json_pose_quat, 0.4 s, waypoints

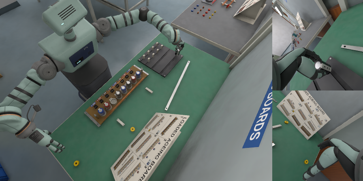R 501 -420 231, 0 0 -100, 100 0 0, 81, tips 13 -10 103, 18 89 104, 3 90 105. L 589 545 73, 0 0 -100, -19 -98 0, 27, tips 13 -18 104, 21 -58 105, 6 -58 105. Base. Camera 835 -226 832, -32 34 -89, 77 64 -3
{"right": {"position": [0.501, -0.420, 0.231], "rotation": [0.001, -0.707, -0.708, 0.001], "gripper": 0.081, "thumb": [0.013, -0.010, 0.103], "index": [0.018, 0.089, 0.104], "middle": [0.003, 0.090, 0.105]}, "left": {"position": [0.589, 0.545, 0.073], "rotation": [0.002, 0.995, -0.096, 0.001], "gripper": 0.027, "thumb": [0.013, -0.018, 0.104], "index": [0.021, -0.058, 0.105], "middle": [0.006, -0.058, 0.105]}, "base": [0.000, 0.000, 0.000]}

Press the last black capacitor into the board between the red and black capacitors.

{"right": {"position": [0.501, -0.421, 0.231]}, "left": {"position": [0.566, 0.408, 0.113], "rotation": [0.001, 0.972, -0.234, -0.001], "gripper": 0.012, "thumb": [0.016, -0.049, 0.092], "index": [0.018, -0.041, 0.100], "middle": [0.005, -0.045, 0.099]}}
